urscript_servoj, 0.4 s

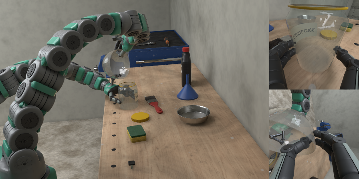R joints 24 12 -4 15 67 29 -71, 753 -138 1168, 31 81 -50, 54 28 80, 0, tips 0 -8 145, 12 5 146, -12 6 146. L joints -37 24 23 10 61 31 -27, 720 -194 924, -13 -97 -22, -99 13 0, 89, tips 0 56 145, 12 -50 146, -12 -50 146. Camera -549 -1213 1570, 75 57 -35, 58 -81 -7
servoj([0.4201, 0.2165, -0.0717, 0.2569, 1.1699, 0.4998, -1.2456]) # right
rq_move(255) # right
set_thumb([0.000, -0.008, 0.145]) # right
set_index([0.012, 0.005, 0.146]) # right
set_middle([-0.012, 0.006, 0.146]) # right
servoj([-0.6411, 0.4194, 0.3941, 0.1731, 1.0623, 0.5333, -0.4723]) # left
rq_move(75) # left
set_thumb([0.000, 0.056, 0.145]) # left
set_index([0.012, -0.050, 0.146]) # left
set_middle([-0.012, -0.050, 0.146]) # left

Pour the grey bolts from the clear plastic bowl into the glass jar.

servoj([0.3994, 0.2301, -0.0117, 0.2729, 1.2108, 0.5115, -1.3208]) # right
set_thumb([0.000, 0.012, 0.133]) # right
set_index([0.012, -0.011, 0.137]) # right
set_middle([-0.012, -0.007, 0.139]) # right
rq_move(105) # left
set_thumb([0.000, 0.028, 0.144]) # left
set_index([0.012, -0.030, 0.146]) # left
set_middle([-0.012, -0.032, 0.146]) # left
